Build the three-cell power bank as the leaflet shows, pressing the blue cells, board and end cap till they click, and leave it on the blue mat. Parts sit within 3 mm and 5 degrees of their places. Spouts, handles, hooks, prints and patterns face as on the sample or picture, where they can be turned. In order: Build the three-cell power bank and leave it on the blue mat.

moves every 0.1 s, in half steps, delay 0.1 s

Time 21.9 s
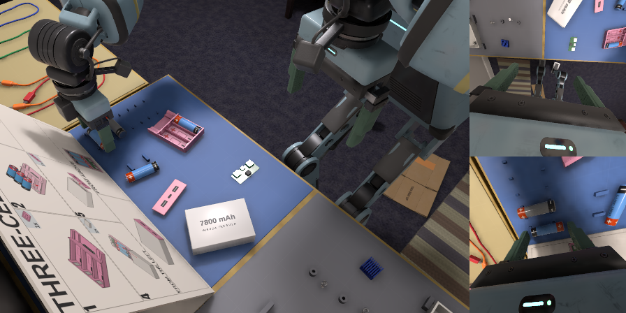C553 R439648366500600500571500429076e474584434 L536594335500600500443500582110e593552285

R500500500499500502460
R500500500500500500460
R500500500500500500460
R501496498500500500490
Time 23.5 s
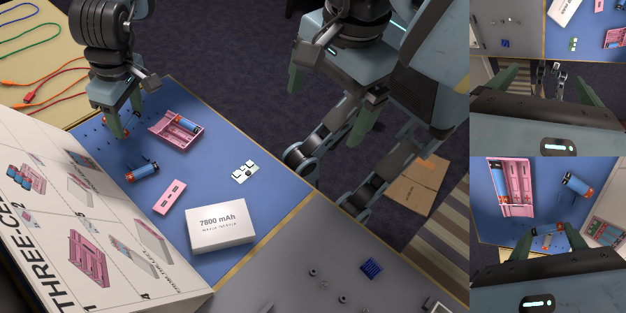C553 R457638368500600500462500408064e473575444 L536594335500600500443500582110e593552285

R531500503498574499500
R531500505500574500500
R531500505501574498500
R533500504501574498500
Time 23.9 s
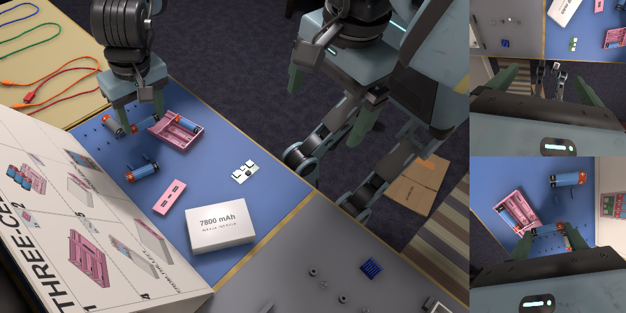C553 R465638369500600500415500448064e473573446 L536594335500600500443500582110e593552285

R533500504500574500500
R533500504500576500500e502484505
R535500505500576500500
R538500504500574500500
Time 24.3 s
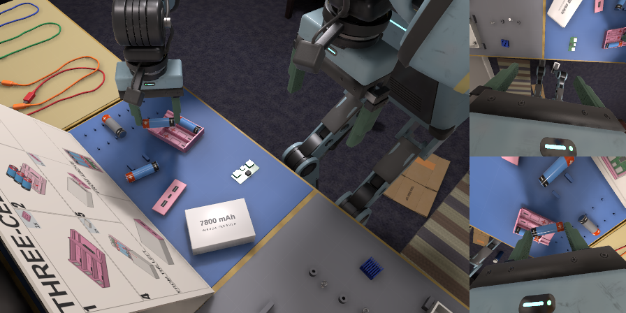C553 R471638370500600500400500495064e473571447 L536594335500600500443500582110e593552285

R540506505500570500500
R538506504500564500500
R529510504500550500500
R517512501500536500500
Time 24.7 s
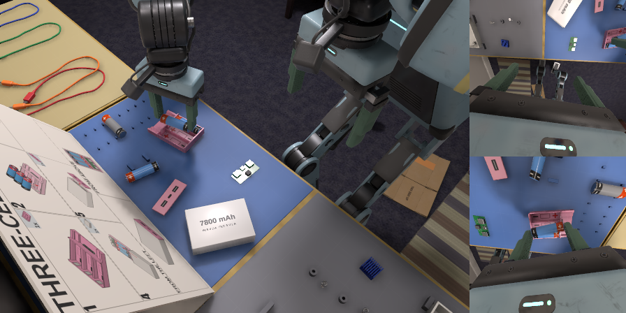C553 R480639371499600500410500543064e473569447 L536594335500600500443500582110e593551285

R508510501499520497500
R502506501501508498500
R500502500500502500500
hold
